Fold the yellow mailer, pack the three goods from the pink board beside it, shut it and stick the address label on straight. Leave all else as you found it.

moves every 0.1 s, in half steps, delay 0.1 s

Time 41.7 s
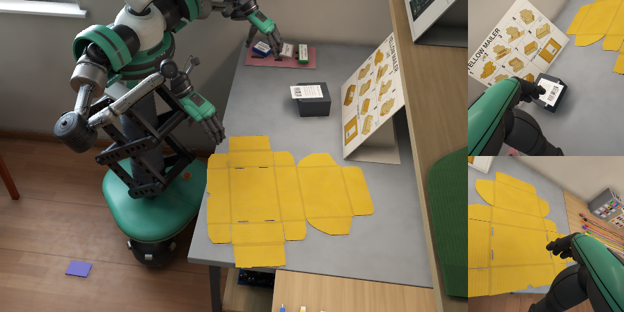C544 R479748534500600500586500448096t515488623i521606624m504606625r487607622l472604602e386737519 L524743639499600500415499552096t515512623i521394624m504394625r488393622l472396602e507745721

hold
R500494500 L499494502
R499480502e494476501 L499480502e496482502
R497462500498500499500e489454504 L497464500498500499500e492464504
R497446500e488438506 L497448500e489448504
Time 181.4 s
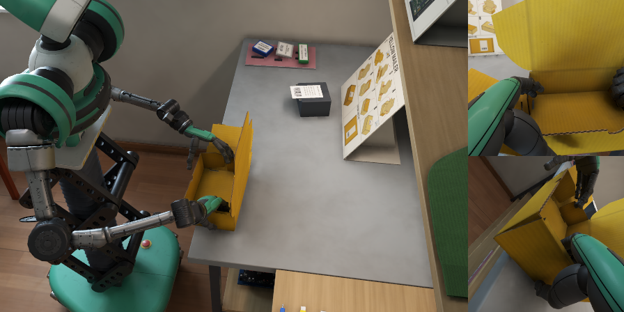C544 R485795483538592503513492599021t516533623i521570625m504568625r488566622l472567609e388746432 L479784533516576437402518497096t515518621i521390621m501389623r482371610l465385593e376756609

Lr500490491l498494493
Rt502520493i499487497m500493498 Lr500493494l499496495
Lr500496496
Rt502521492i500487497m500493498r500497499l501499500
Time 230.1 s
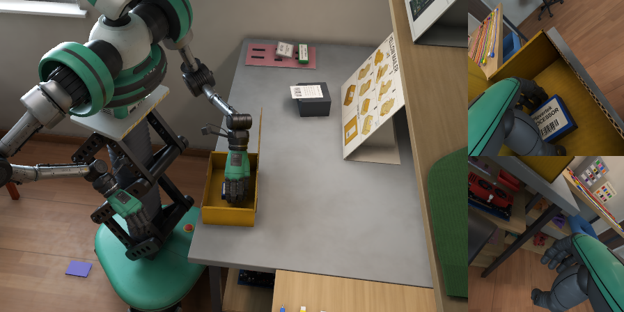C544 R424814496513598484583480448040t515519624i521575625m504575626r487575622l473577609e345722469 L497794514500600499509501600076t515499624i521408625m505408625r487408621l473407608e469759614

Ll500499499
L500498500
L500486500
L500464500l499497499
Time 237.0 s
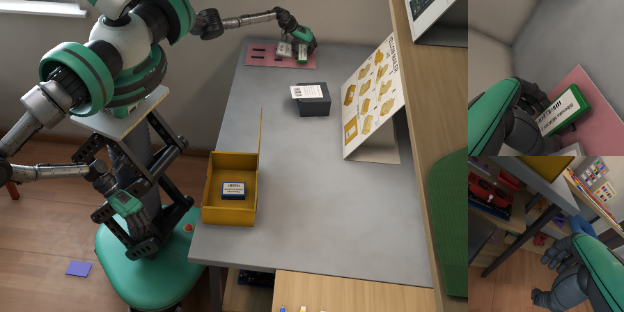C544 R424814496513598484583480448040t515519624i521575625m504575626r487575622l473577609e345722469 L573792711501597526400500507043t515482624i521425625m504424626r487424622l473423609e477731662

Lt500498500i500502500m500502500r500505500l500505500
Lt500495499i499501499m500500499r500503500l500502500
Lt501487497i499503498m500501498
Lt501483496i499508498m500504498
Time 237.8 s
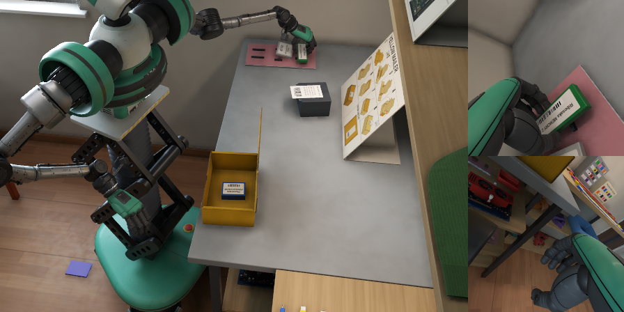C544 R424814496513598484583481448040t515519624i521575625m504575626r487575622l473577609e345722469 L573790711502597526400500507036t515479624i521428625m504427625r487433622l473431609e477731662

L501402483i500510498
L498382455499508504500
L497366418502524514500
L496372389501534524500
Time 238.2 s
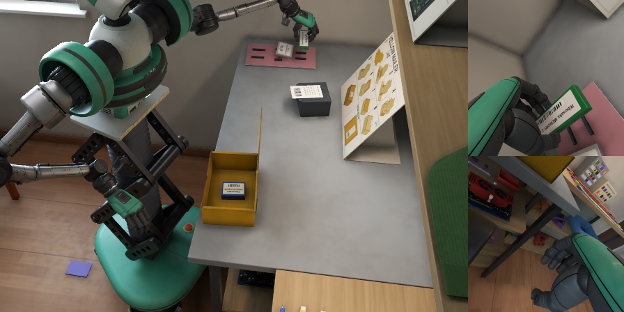C544 R424814496513598484583480448040t515519624i521575625m504575626r487575622l473577609e345722469 L573770705501597526401498511036t515479624i521428625m504428625r487434622l473433609e472728666

L496400377499536533500e525448520
L489444376496534543500e537440514
L480486378496532553500
L458524387493524553500
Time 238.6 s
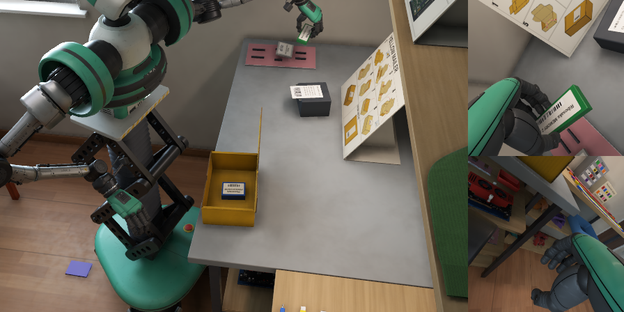C544 R424814496513598484583480448040t515519624i521575625m504575626r487574622l473577609e345722469 L570753681484595528409475534036t515479624i521428625m504428625r487434622l473433609e475719670

L435558399492510542500
L420580405492500529500
L417588408493494518500
L421578403495492506500e441556494
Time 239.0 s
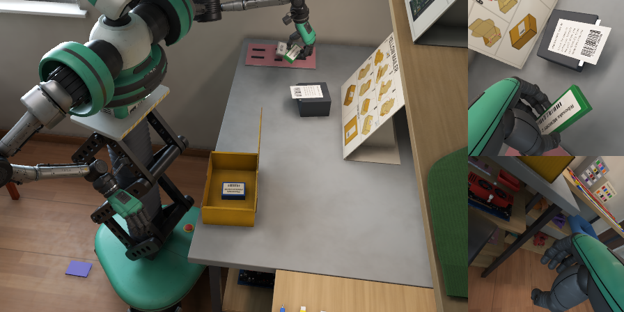C544 R424814496513598484583481448040t515519624i521575625m504575626r487575622l473577609e345722469 L556764661462588527422453541036t515479624i521428625m504428625r487434622l473433609e476719670

L427560393496492499500
L432542381497494495500
L433532369496494489500
L435526363496496486500
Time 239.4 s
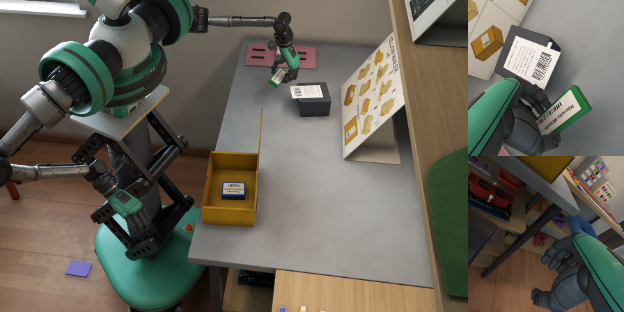C544 R424814496513598484583481448040t515519624i521575625m504574626r487575622l473577609e345722469 L541776639462589523419455538036t515479624i521428625m504428625r487434622l473433609e464730668

L438520360497496485500t502484497m500506499
L442512361498498486500
L445504361497500488500
L448498361496502486500
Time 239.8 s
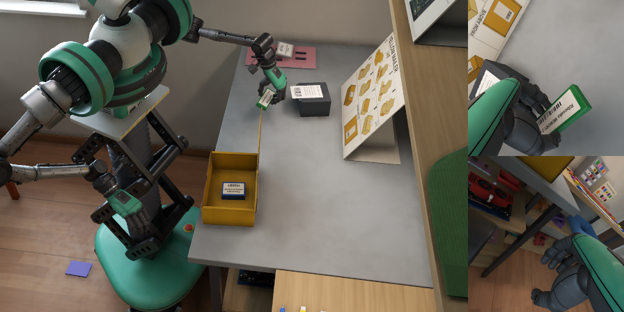C544 R424814496513598484583480448040t515519624i521575625m504575626r487575622l473577609e345722469 L528779611471593522414465537036t516479624i521428625m504428626r487434622l473433609e458736664

L449496362496502486500
L449494362496504486500
L451492360497504485500
L451488360497504485500
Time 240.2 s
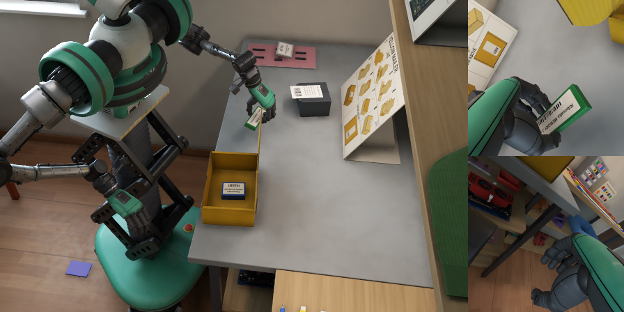C544 R424814496513598484583480448040t515519624i521575625m504575626r487575622l473577609e345722469 L518778583481596520412474539036t516479624i521428625m504428626r487434622l473433609e463743657

L452486359497504485500
L455482358497504485500
L456478357498504483500
L457474355498504483500
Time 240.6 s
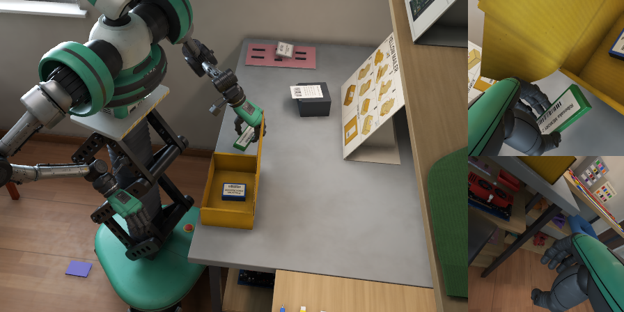C544 R424814496513598484583480448040t515519624i521575625m504575626r487574622l473577609e345722469 L509775555493598519410485542036t516479624i521428625m504428626r487434622l473433609e470753637

L458470354501504483500
L461464353502504481500
L466458354502504481500
L473464386501502486500
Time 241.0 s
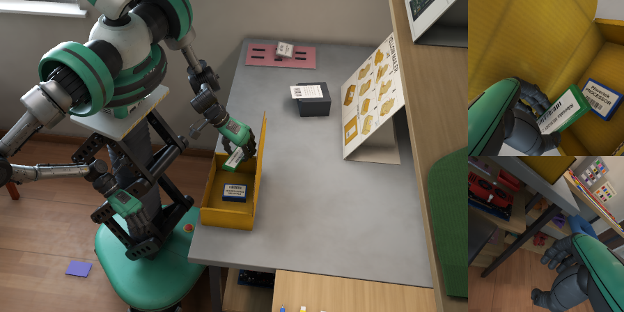C544 R424814496513598484583481448040t515519624i521575625m504575626r487575622l473577609e345722469 L501768525506598520410497544036t516479624i521428625m504428626r487434622l473433609e474757608

L485480439
L496496486500500497500
L502500504
hold
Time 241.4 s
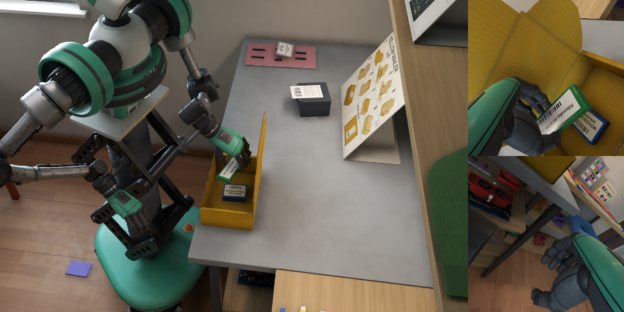C544 R424814495513598484583481448040t515519624i521575625m504575626r487575622l473577609e345722469 L498765514512597521410501544036t516479624i521428625m504428626r487434622l473433609e474755592

hold
hold
hold
L500502500
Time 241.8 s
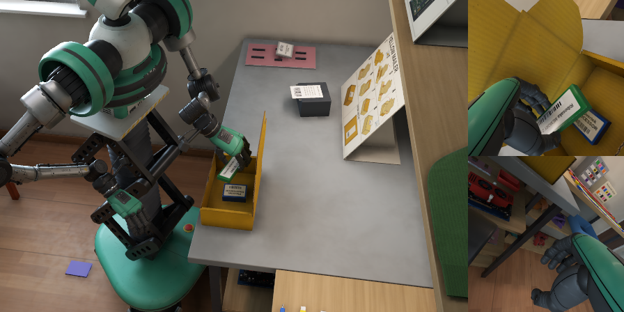C544 R424814495513598484583481448040t515519624i521575625m504575626r487574622l473577609e345722469 L498765514511597520410501544036t516479624i521428625m504428626r487434622l473433609e474755592

Lt500484496
hold
hold
L500534500504498501500
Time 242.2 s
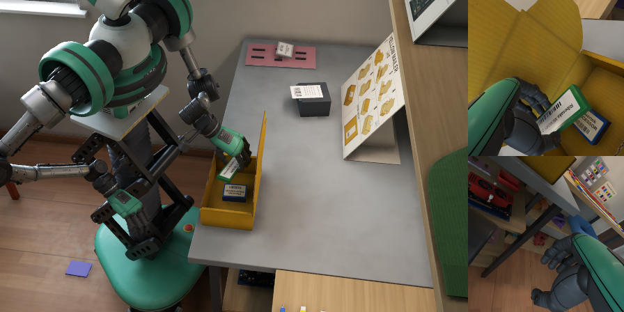C544 R424814496513598484583480448040t515519624i521575625m504575626r487575622l473577609e345722469 L498765514511597520410501544036t515479624i521428625m504428626r487434622l473433609e474755592

L500568500506496499500e493508515
L499592502504496501500e490510522
L502590501
L500576500500500500500
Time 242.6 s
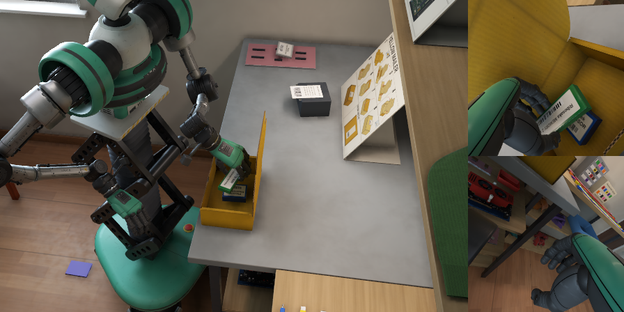C544 R424814496513598484583481448040t515519624i521575625m504575626r487575622l473577609e345722469 L498778514510597524409500542036t515479624i521428625m504428626r487434622l473433609e473756595

L499556502
L500534500
L500522500
hold
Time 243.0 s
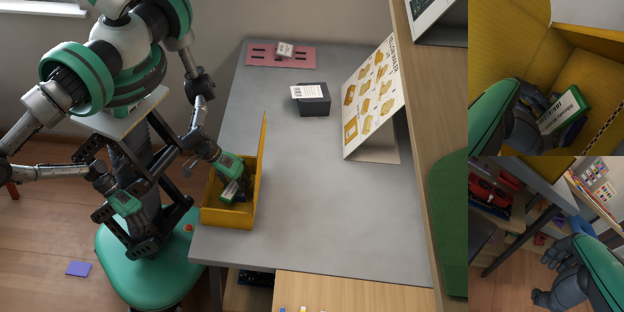C544 R424814496513598484583480448040t515519624i521575625m504575626r487575622l473577609e345722469 L499789514511597524409500542036t515479624i521428625m504428626r487434622l473433609e471757598

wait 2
Lt501492499i500505499m500503499
L499502502t501500500i500500501m500501500
Lt500501500i500499500m500499500r500499500l500499500
L499496502t500501500i500498500m500498500r500498500l500498500
L500470500t500502500i500498500m500498500r500497500l500497500
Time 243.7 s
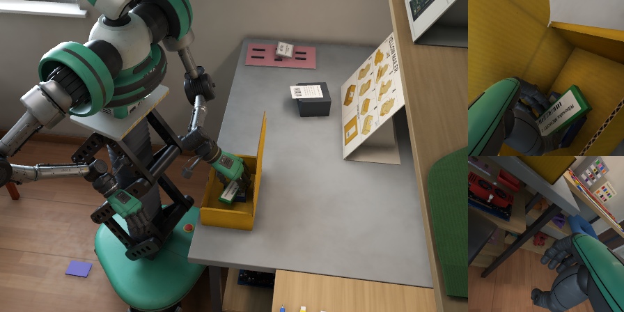C544 R424814496513598484583480448040t515519624i521575625m504575626r487575622l473577609e345722469 L499789514511597523409500542040t515481624i521427626m504426626r487434622l473432609e470757598

L500436503t500502500i500497500m500497500r500496500l500496500
L494400513497502500500t500508500i500492500m500492500r500489500l500487500
L495386535494504501500t500512500i500487500m500487500r500482500l500480500e524494509
L532412569489502507500t500516500i500484499m500484499r500483501l500480498e528496548
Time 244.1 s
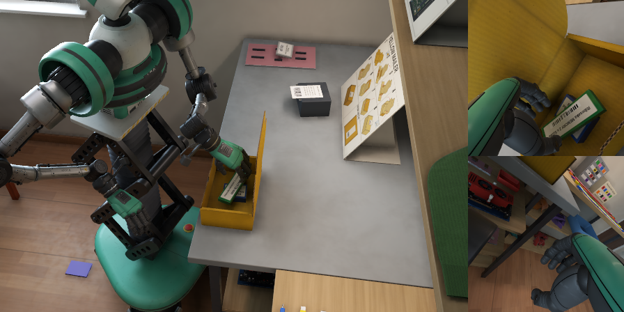C544 R424814495513598484583481448040t515519624i521575625m504575626r487575622l473577609e345722469 L498775516511597522410501543051t515486624i521420626m504420626r487425622l473422610e472757597

L573450597486500514500t500517500i500485500m500483499r500481500l500485496e525498587
L597474616485498519500t500513500i500486500m500486500r500483500l500491496
L598478620485498519500t500508500m500491500r500488499l500493497
L593478621488498518500m500495500
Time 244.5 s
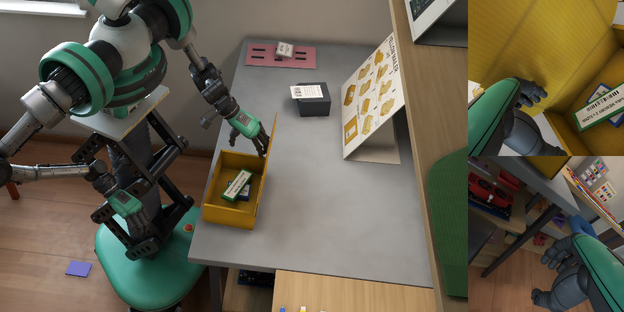C544 R424814496513598484583481448040t515519624i521575625m504575626r487575622l473577609e345722469 L512765534501599512410496543090t515506624i521400626m504400626r487401622l473403606e476756611

L587480619489498517500l499496498
L583482620490498515500
L580484624490496512500
L575484627491496511500m500501500
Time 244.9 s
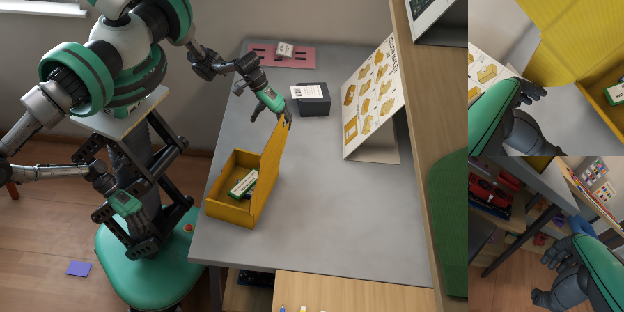C544 R424814496513598484583480448040t515519624i521575625m504574626r487575622l473577609e345722469 L529761558489599504411489543094t515507624i521398626m504397625r487398622l472400605e476753630

L569486628492496509500
L565486629494498508500
L561488631494498508500
L559488634494496508500
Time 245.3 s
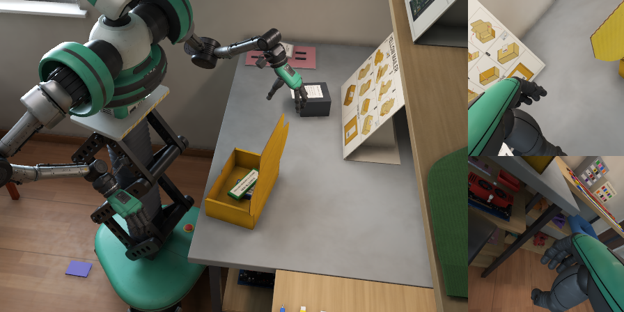C544 R424814496513598484583480448040t515519624i521575625m504575626r487575622l473577609e345722469 L543759584483598498411485543094t515507624i521398626m504398625r487398622l472400605e474749642

L558490636494496508500
L553492638495496506500
L548494638496496505500
L539494639497496503500
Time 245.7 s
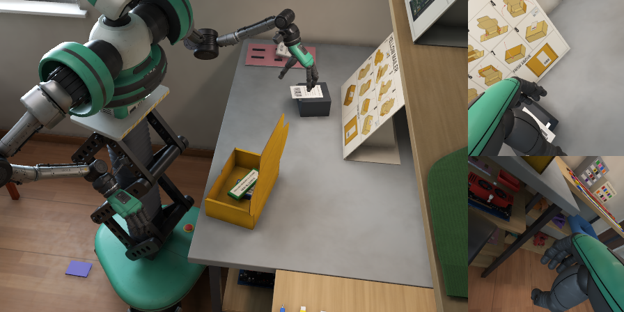C544 R424814496513598484583480448040t515519624i521575625m504575626r487575622l473577609e345722469 L554757611478597493411482541094t515507624i521398626m504398625r487398622l472400605e474744650

L528496641500496500500
L517502642503496497500
L508506643505494494500
L500510644506492492500
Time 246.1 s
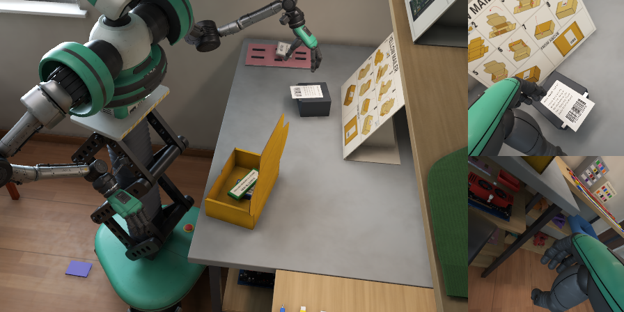C544 R424814496513598484583481448040t515519624i521575625m504575626r487575622l473577609e345722469 L560757639478597492410483539094t515507624i521398626m504398625r487398622l472400605e474739656

L493514643509492489500
L484520641513492487500
L477524638515490484500
L471530636518488484500
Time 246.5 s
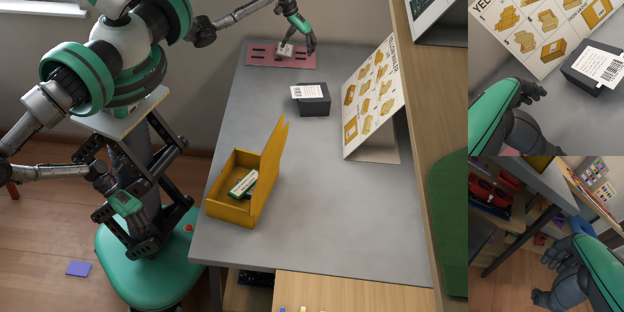C544 R424814496513598484583480448040t515519624i521575625m504575626r487575622l473577609e345722469 L559760668486599496406488533094t515507624i521398626m504398625r487398621l472400605e469737660

L468534633524488483500
L470540633525486484500
L478542633527484486500
L485546634530482488500
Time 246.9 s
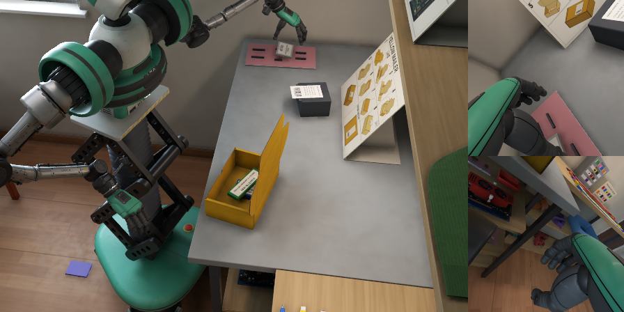C544 R424814496513598484583480448040t515519624i521575625m504575626r487575622l473577609e345722469 L554767696498600509403496523094t515507624i521398626m504398625r487398621l472400605e462738662

L491544623530482488500
L496530579522488492500
L499512530
hold
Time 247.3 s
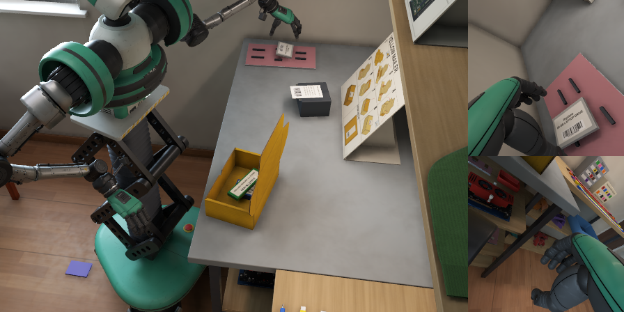C544 R424814496513598484583480448040t515519624i521575625m504575626r487575622l473577609e345722469 L553774717503597524401500513094t515507624i521398626m504398625r487398621l472400605e461737663

L500500497
hold
L500520503500502500500
L501556508500508500500
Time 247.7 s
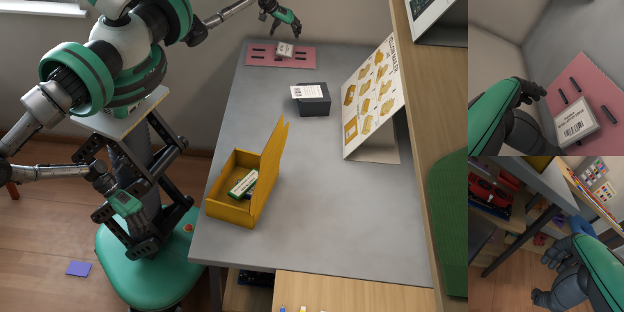C544 R424814496513598484583480448040t515519624i521575625m504575626r487575622l473577609e345722469 L553775717503597525401500513094t515507624i521398626m504398625r487398621l472400605e461737663

L501576511500510500500
L501572511
L501556508
L501542506
